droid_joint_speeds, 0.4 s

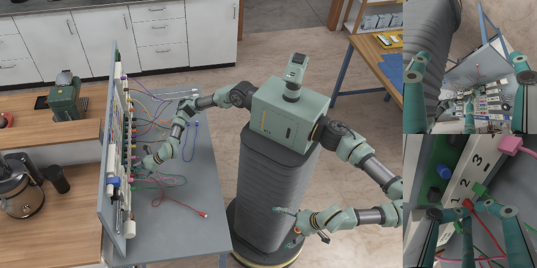R joints 6 57 -22 106 29 -86 -75, 485 -549 100, 56 -55 -62, -44 44 -78, 15, tips 0 -9 140, 19 6 143, -16 3 145. L joints 96 71 -97 122 -88 76 52, 383 230 286, -2 -53 -85, 88 39 -27, 142, tips 0 82 147, 71 -41 147, -71 -41 147. Torso joints 482. Base. Camera 1040 355 1491, -52 -43 -74, -61 79 -4

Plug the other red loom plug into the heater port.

[-0.27, 0.30, 0.02, 0.44, -0.10, 0.22, -0.08, 0.89, 0.000, -0.015, 0.014, -0.015, -0.007, 0.008, 0.001, 0.010, 0.003, 0.00, 0.00, 0.00, 0.00, 0.00, 0.00, 0.00, 0.00, 0.000, 0.000, 0.000, 0.000, 0.000, 0.000, 0.000, 0.000, 0.000, 0.000, 0.000, 0.000, 0.000]
